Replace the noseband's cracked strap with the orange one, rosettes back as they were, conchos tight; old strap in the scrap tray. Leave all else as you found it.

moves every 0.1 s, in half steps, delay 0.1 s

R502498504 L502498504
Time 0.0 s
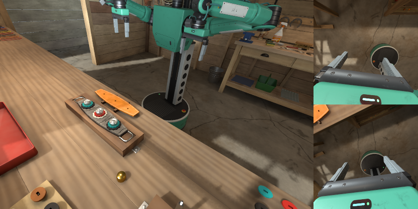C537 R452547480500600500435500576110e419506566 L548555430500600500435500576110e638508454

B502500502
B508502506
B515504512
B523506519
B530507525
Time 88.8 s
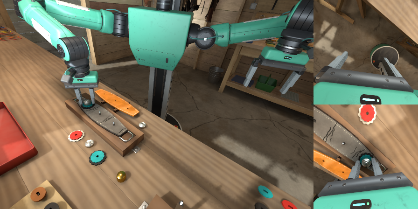C537 R436592369500600500401500490035e369518430 L600554358500600500404500527110e661508428

R498498501500622500500e504488498
R499500503500622500500
R499498503500622500500
R499498503500624500500e505488498
R499498503498624501500
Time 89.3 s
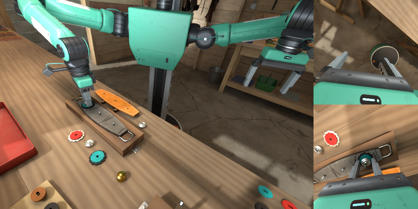C537 R435592369500600500458500591035e370514430 L600554358500600500404500527110e661508428

R499498503498622501500e507484497
R499500503500622500500
R498500501500622500500
R496498502500624500500e507486497
R497498503500624500500
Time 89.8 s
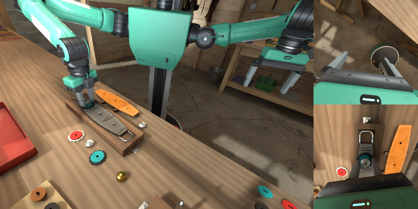C537 R436592368500600500554500584035e371512430 L600554358500600500404500527110e661508428

R500498504500622500500
R499498503501622502500e509482496
R498498501501622502500
R501498502498622501500
R499500503498622501500e510482498
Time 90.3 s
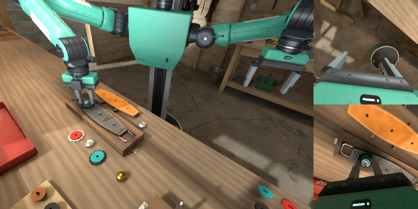C537 R435592369500600501599500488035e373507430 L600554358500600500404500527110e661508428

R497498503500622500500
R499498503500622500500
R499498503500622500500e515478495
R499498503501622502500
R499498503501624502500
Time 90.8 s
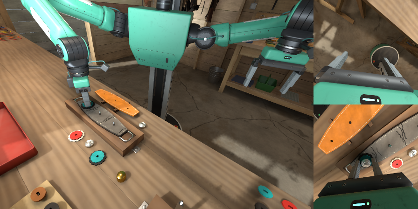C537 R435592369500600500521500402035e376500430 L600554358500600500404500527110e661508428

R499498503500624500500
R498498501500614500465e516472497
R499500503500572500500
hold
R499500503500504500500
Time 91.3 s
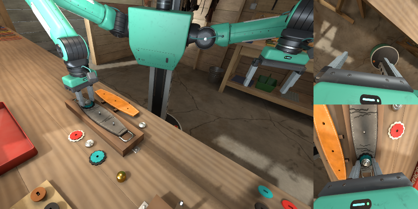C537 R436592369500600500447500415035e379495429 L600554358500600500404500527110e661508428

hold
hold
hold
hold
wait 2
R499498503500450500500
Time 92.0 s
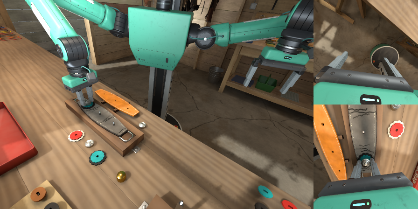C537 R435592368500600500447500415028e379495429 L600554358500600500404500527110e661508428

R499498503500400500500
R499498503499378498500
R499498503499378498500
R499498503499378498500e492522497
R499498503500378500500
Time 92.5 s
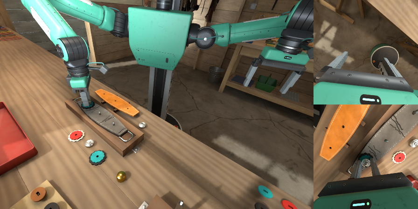C537 R435592369500600500534500406028e376501430 L600554358500600500404500527110e661508428

R499498503500378500500
R501498502499376498500
R501498502501376497500e493520499
R501498502499378498500
R501498502499378498500
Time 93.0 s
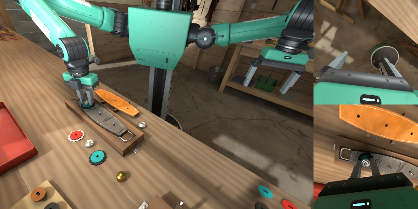C537 R435592369500600501600500490028e373506430 L599554358500600500404500527110e661508428

R501498502499378498500e492518501
R501498502499378498500
R501498502499376498500
R501498502501376497500e494514501
R502498504501378497500
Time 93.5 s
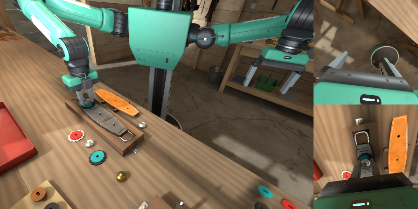C537 R435592369499600500552501585028e371511430 L599554358500600500404500527110e661508428

R502498504502378499500
R502498504502376499500e498516496
R502498504501376497500
R502498504501378497500
R502498504502378499500e500512496
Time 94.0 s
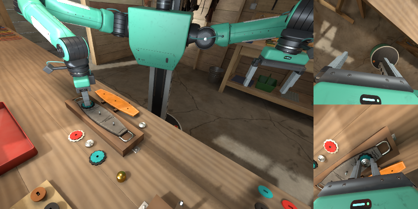C537 R435592369500600500446500584028e370514430 L599554358500600500404500527110e661508428

R502498504500378500500
R502498504499376498500e499510498
R502498504502376499500
R502498504502378499500
R502498504499386498510e501508497
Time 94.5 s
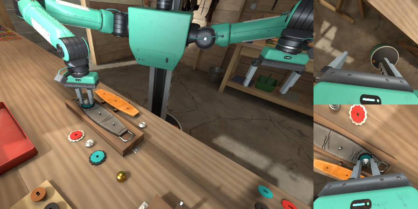C537 R435592369500600500401500487028e369517430 L599554358500600500404500527110e661508428

R502498504499426498507
hold
hold
R498500501500500500500
hold
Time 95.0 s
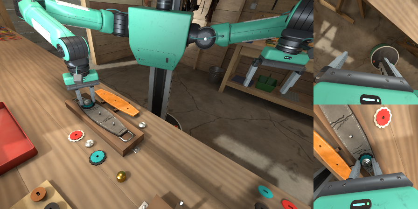C537 R436592369500600500415500447035e369518431 L600554358500600500404500527110e661508428

R499498503
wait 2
R499498503500550500500
R499498503500600500500
R499498503500622500500e504490498
R498500501500622500500
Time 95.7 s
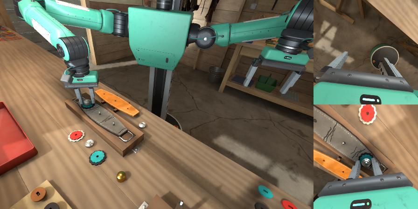C537 R436592369500600500401500490035e369518431 L600554358500600500404500527110e661508428

R498498501500622500500
R499498503500622500500e505486498
R499498503500622500500
R499498503500622500500
R499500503500624500500e504490498
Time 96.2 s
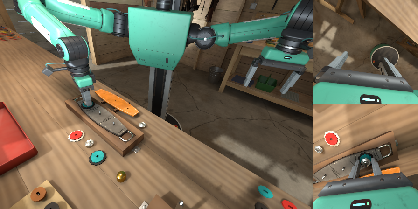C537 R436592369500600500457500591035e370514430 L600554358500600500404500527110e661508428

R499498503500622500500
R499498503500622500500
R499500503500622500500e507486497
R498498501501622502500
R498496501501622502500
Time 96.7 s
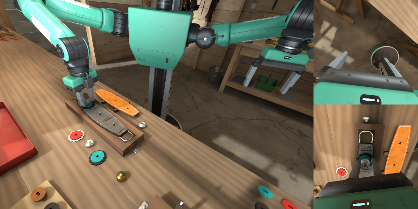C537 R436592369500600500563500578035e372510430 L600554358500600500404500527110e661508428

R499498503498624501500e509484496
R499500503498616501465
R497498503500572500500
R499500503500526500500
hold
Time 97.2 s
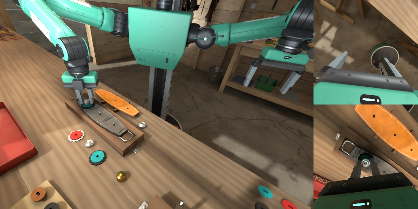C537 R435592368500600500599500512028e372508430 L600554358500600500404500527110e661508428

hold
hold
R500498504500450500500
R500498504500400500500e496512500
R500498504500378500500
R500498504502376499500
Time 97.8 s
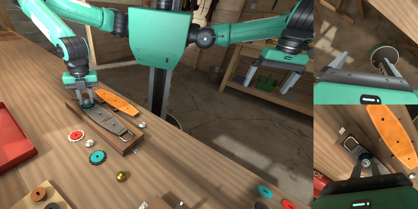C537 R435592368499600500590501544028e372509430 L600555358500600500404500527110e661508428

R500498504501376497500e496514500
R500498504501376497500
R499498503500374500500
R499498503500374500500e498516496
R501498502502376499500
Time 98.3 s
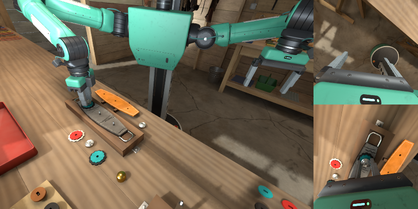C537 R435592369499600499499501600028e370513430 L600554358500600500404500527110e661508428

R501498502502378499500
R501498502501378497500e497514499
R501498502499378498500
R501498502500378500500
R499496503500378500500e499508498
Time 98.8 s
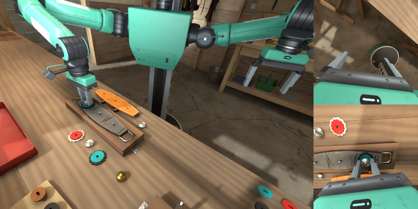C537 R435592369500600500409500542028e369516431 L599554358500600500404500527110e661508428

R501494502500376500500
R501494502499384498500
R501496502499428498500
R501496502500472500500
hold
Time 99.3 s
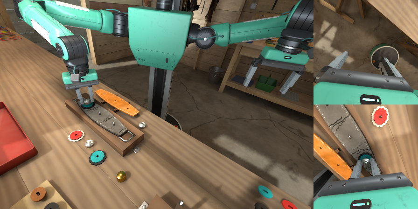C537 R435591369500600500414500448028e369519431 L599554358500600500404500527110e661508428

hold
R501498502499502498500
hold
hold
R501488502
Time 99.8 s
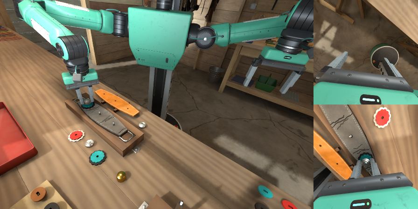C537 R435591369500600500416500446028e369519431 L599554358500600500404500527110e661508428

R498478501500504500500
R490476493500520500500e503484501
R480480480500540500500e505484498
R464486459500566500500e505492496
R450496441498584501500e510502487
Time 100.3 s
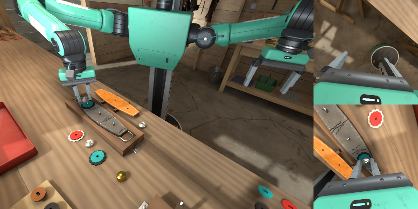C537 R433587365500600500406500465028e369516431 L600554358500600500404500527110e661508428

R445520435498594501500e512510482
R449544439498596501500e514518477
R464560459498594501500e512524477
R480566480500590500500e509528481
R493554494500574500500e507522486
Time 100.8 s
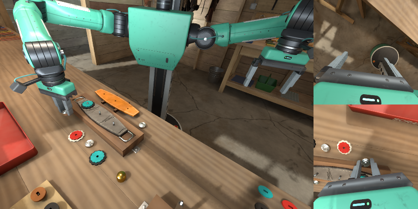C537 R422594351500600500408500540028e372519427 L600554358500600500404500527110e661508428

R497540499498556501500
R499524503498530501500
R500514504500510500500
R499508503
R499506503
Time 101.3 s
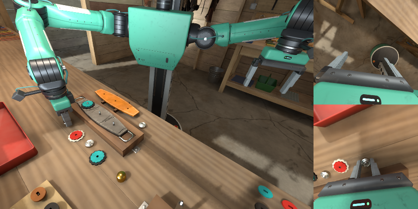C537 R421604350500600500433500574028e372523425 L600554358500600500404500527110e661508428

hold
hold
R499500503500500500512
hold
hold
hold
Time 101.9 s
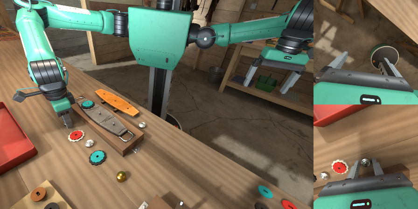C537 R421605350500600500433500575040e373523425 L600554358500600500404500527110e661508428

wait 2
R499494503
R499490503
R499482503
R499478503500504500523
R499468503500520500500
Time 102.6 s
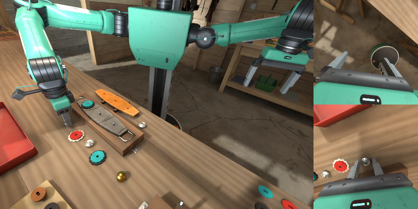C537 R421603350500600500433500575040e372523425 L600554358500600500404500527110e661508428

R502456505500540500500
R512438517500564500500e500462511
R523428532500584500500e500452515
R539442553500594500500e497456519
R551468567500596500500e498466516
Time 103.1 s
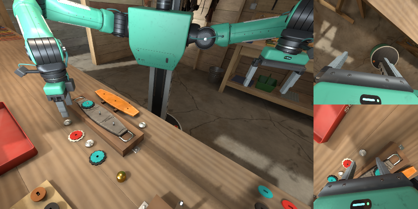C537 R426588356500600500489500599063e372512429 L600554358500600500404500527110e661508428

R549490566500596500500e500474511
R539500553500592500500e504480505
R527504536500576500500
R517506523502556499500
R507502512500530500500
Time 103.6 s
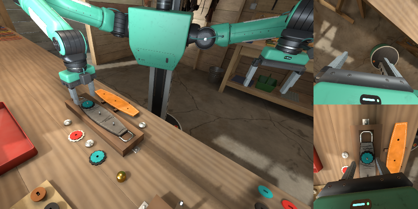C537 R435587368499600500555500583063e372507431 L600554358500600500404500527110e661508428

R501500506500510500500
hold
hold
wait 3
R498506501
R498514501
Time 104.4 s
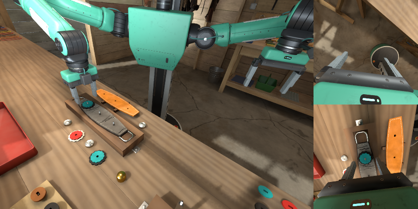C537 R436588369500600500562500578063e372507431 L600554358500600500404500527110e661508428

R499522503
R499526503
R499524503
R498516501
R499510503
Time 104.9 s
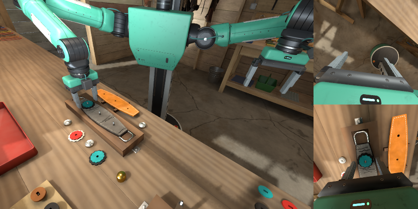C537 R435594368500600500562500578063e372510429 L600554358500600500404500527110e661508428

R499506503
hold
hold
R499500503500500500495
hold
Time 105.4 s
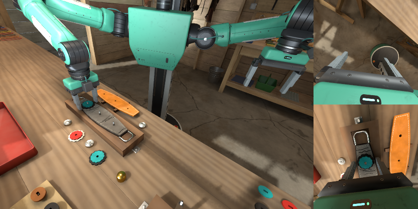C537 R435595368500600500562500578063e372511429 L600554358500600500404500527110e661508428

hold
R499498503499500498495
hold
R499498503500500500495
hold
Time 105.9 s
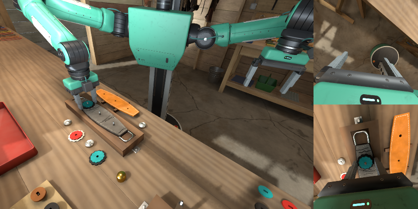C537 R435595368500600500562500578053e372511429 L600554358500600500404500527110e661508428

R501498502500500500495
hold
R499498503500500500495
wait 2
R499490503500500500505
R499482503
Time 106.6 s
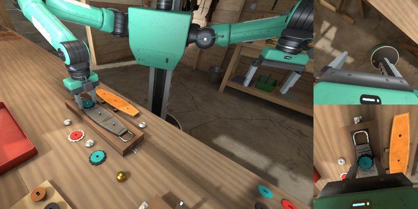C537 R436595368500600501562500578049e372511429 L600554358500600500404500527110e661508428

R499472503
R496466500e501482506
R475468493
R452476486
R424486477
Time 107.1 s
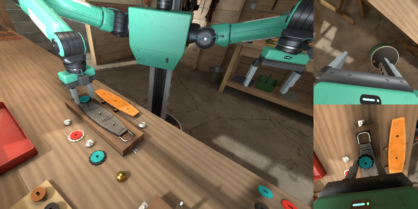C537 R433588367500600501562500578049e372508431 L600554358500600500404500527110e661508428

R406496469
R400518467498500501500
R411540471e485526511
R437558480e493528499
R463566490e498532490
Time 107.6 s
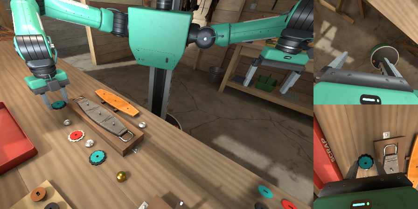C537 R410593359500600500562500578049e366513437 L599554358500600500404500527110e661508428

R483556496e500528489
R494540501e503520488
R499524503
R501516502
R501508502
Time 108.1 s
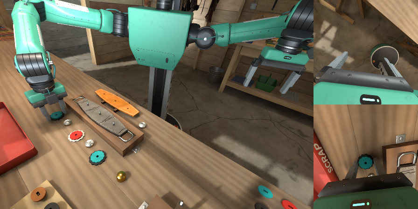C537 R406605358499600500562500578049e365519435 L599554358500600500404500527110e661508428

R499504503
hold
hold
R499500503500500500515
hold
hold
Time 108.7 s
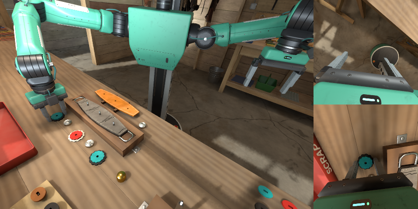C537 R406606358500600500562500578064e365519435 L600554358500600500404500527110e661508428

hold
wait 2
R501494502
R501490502
R499486503
R499480503500500500518
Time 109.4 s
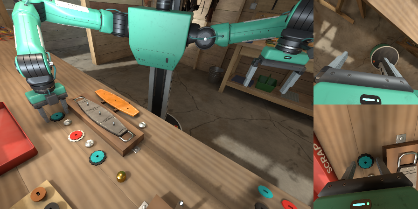C537 R406604358500600500562500578064e365519435 L599554358500600500404500527110e661508428

R501470502
R504458500
R513438501
R529424501
R558428498e524462481
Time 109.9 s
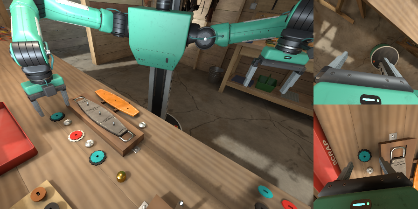C537 R409591358500600500562500578082e366513437 L599554358500600500404500527110e661508428

R585444495e537462464
R602468494e544474450
R608488496e549484443
R608498496e553490442
R600500498e553492446
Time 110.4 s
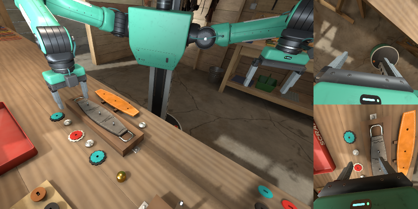C537 R436583356499600500562500578082e377506425 L600555358500600500404500527110e661508428

R584502498e549496452
R567504499
R546504500
R526504500
R509502500
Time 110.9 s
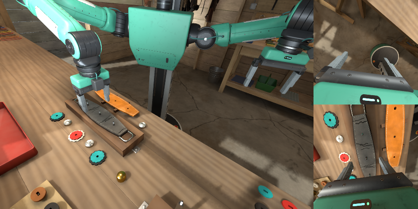C537 R451584355499600500562500578082e386505417 L600555358500600500404500527110e661508428

R501500502
hold
R499498503
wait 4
R497506503
R497514503
R497526503
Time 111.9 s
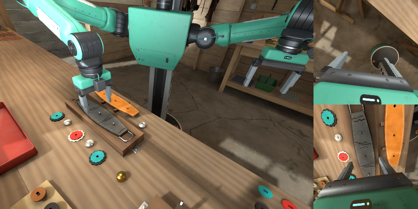C537 R452585355500600500562500578082e387506416 L600554358500600500404500527110e661508428

R500532504
R500534504
R499530503
R499522503
R499514503
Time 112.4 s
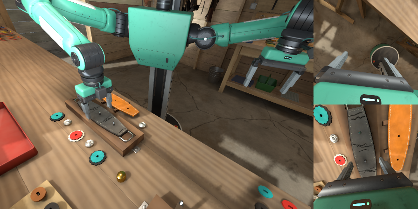C537 R452593355499600500562500578082e387510415 L600554358500600500404500527110e661508428

R499508503
R499506503
hold
hold
R498498501500500500494
